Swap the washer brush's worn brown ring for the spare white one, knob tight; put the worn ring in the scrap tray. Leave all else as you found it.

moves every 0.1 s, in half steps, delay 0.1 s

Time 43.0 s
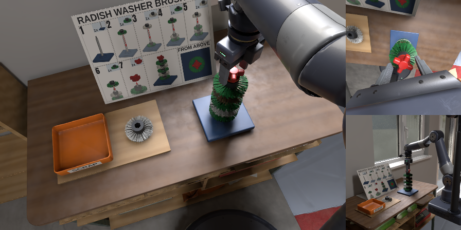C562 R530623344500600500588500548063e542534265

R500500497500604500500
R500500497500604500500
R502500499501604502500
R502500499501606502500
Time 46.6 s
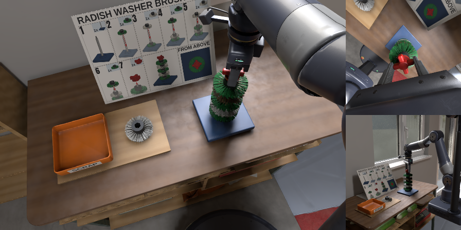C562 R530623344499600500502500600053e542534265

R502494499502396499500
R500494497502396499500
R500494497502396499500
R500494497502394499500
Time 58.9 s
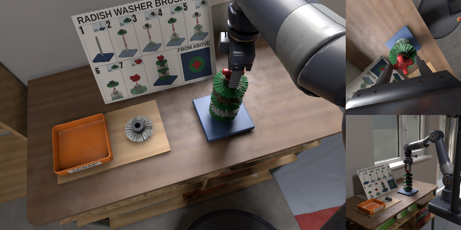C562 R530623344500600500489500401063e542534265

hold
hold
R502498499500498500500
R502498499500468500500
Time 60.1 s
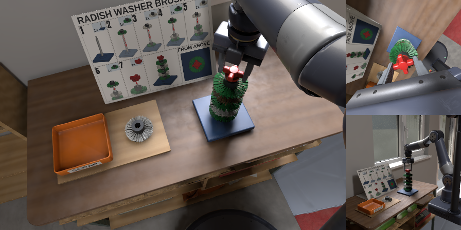C562 R530623344499600500592501461053e542534265

R502494499499392498500
R502494499500392497500
R502494499500390497500
R502494499500394497500
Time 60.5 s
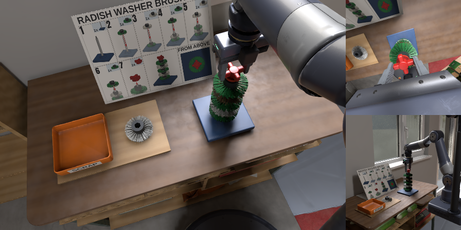C562 R530622344499600500587501549053e542534265

R502492499502392499500
R502492499502392499500
R502492499502390499500
R502492499502392499500
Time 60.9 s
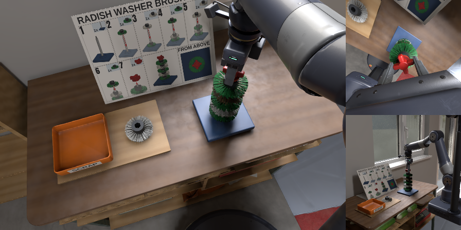C562 R530622344499600499525501597053e542534265

R502492499502392499500
R502490499502392499500
R502490499502394499500
R500494497502424499500
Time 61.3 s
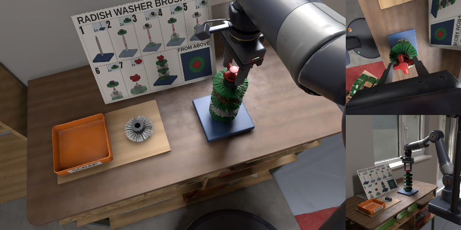C562 R530621344500600500447500585053e542534265

R500500497500468500500
hold
hold
R502486499
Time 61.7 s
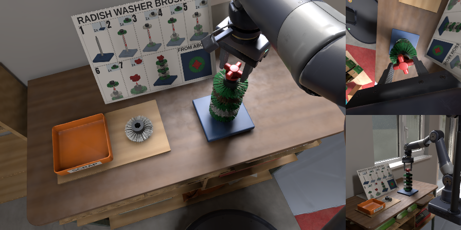C562 R530621344500600500428500569053e542534264

R503472498
R512464496500504500500
R526466496500508500500
R555476494500516500500
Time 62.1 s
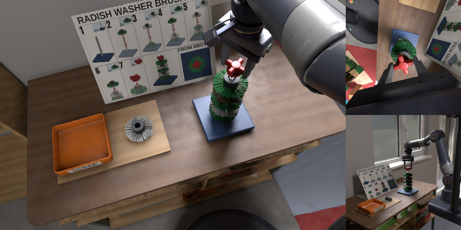C562 R532616344500600500429500571053e543533262

R581490493500526500500
R597508491500532500500
R600522491500536500500
R593538492499538498500
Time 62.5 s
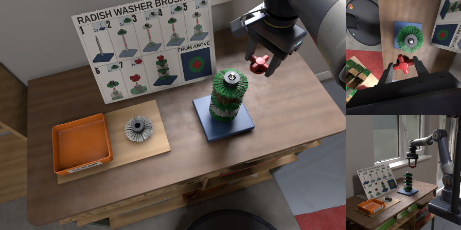C562 R549615343499600500445500583053e549532261

R579550492499538498500
R567562493500538500500
R558572495502538499500
R548582495502538499500
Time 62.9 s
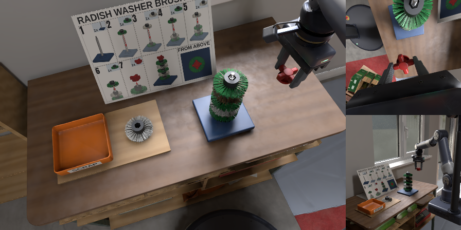C562 R566627341499600500471500596053e554534265

R539588496502538499500
R529596496500538500500
R523602498500538500500
R516608498500536500500
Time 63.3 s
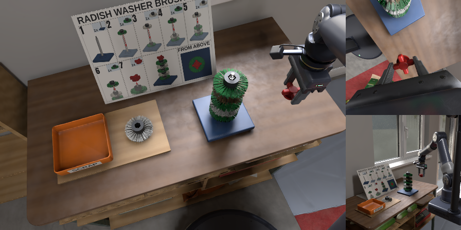C562 R574647341500600500500500600053e559540274

R509604499500534500500
R504594499502530499500
R502578499502524499500
R500552497500516500500
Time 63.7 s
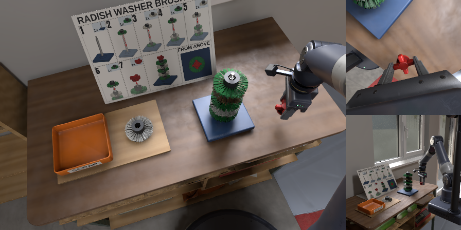C562 R576669340500600500524500597053e562549285

R500530500500508500500
R500514500500504500500
R500506500502502499500
hold
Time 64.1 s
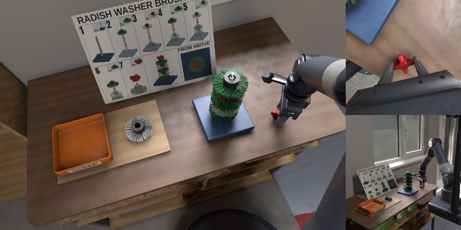C562 R576676341500600500530500595053e563551288

R500500497
hold
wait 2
R500502500
R500506500
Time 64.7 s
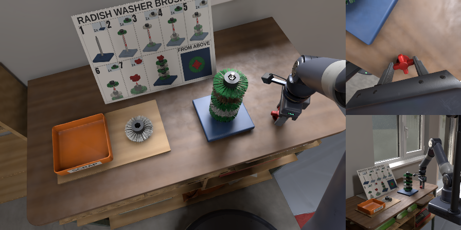C562 R576676340500600500530500595053e563551288

R500508497
R500506497
R500506500
R500508500
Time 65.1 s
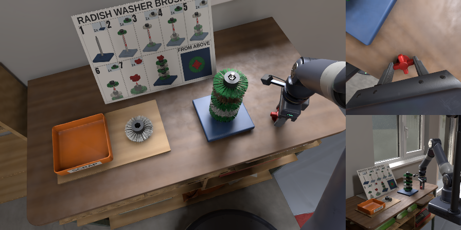C562 R576678340500600500530500595053e563552289

R500498497
hold
R500498500
hold
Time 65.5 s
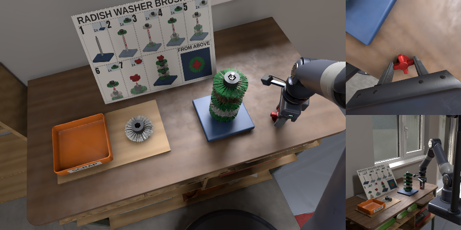C562 R576678340500600500530500595053e563552289

hold
hold
R500500500500500500512
hold
hold
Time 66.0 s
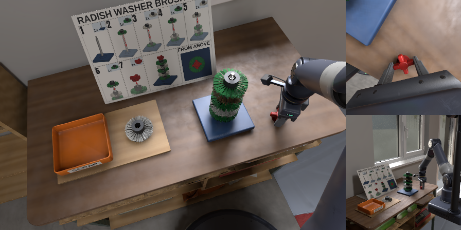C562 R576678341500600500530500595061e563553289

R500498497
R500496497501502502500
R500480497501506502500
R500462497500510500500
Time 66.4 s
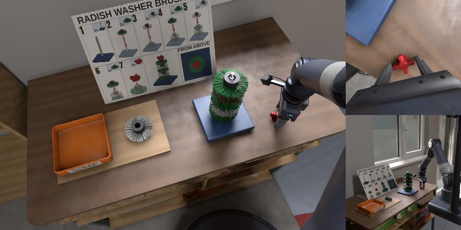C562 R576677340500600500531500595065e563551288

R499438498500514500500
R499418498500520500500
R496402498500526500500
R492398499500528500500
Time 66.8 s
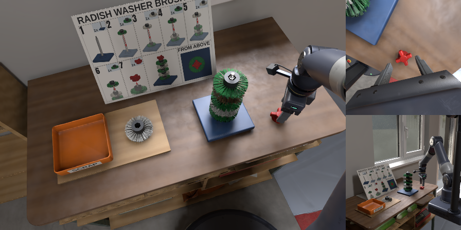C562 R575663340500600500543500590065e561543279

R486394501498530501500
R480398500498530501500
R468400501500532500500
R458404501500534500500
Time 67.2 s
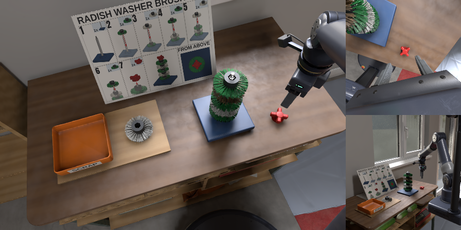C562 R572640341500600500562500578065e556536268

R447410502500536500500
R436420504500536500500
R422436505498536501500
R413450506500534503500
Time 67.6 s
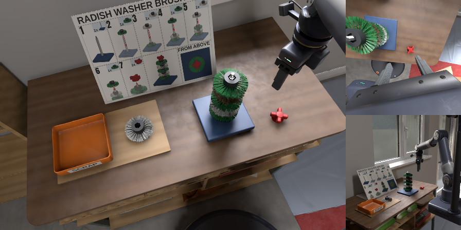C562 R559622342500600500581500559065e550533262

R406464507501532502500
R403478506500530500500
R416492507500524500500
R435502506501518502500
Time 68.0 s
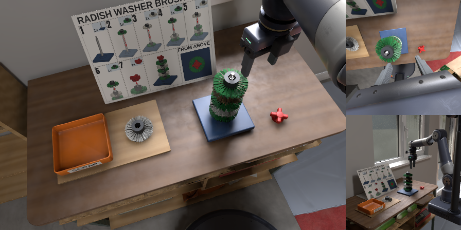C562 R538615343501600500592499539065e544533262

R460506502500512503500
R476506500498508501500
R490506500500506500500
R497506500
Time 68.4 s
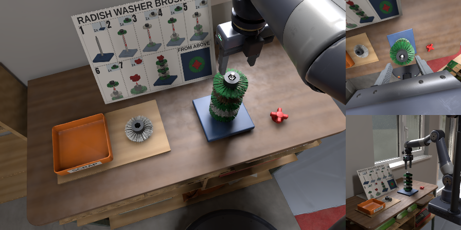C562 R530616344500600500595500530065e542533263

hold
hold
hold
R500516497
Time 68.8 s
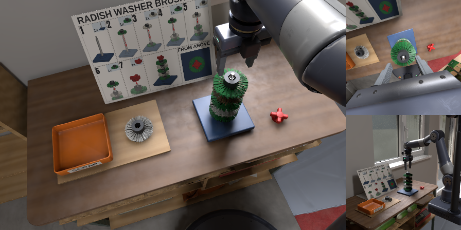C562 R530617344500600500595500530065e542533263

R500532497
R502544499
R502546499
R502536499
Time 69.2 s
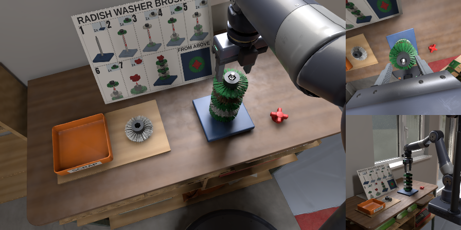C562 R530626344500600500595500530065e542535266

R502522499
R502512499
R502506499
hold
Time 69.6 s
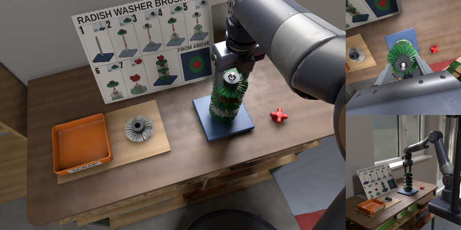C562 R530629344500600500595500530065e541535267

hold
R499498498501500502463
hold
R502500499500500500500
hold
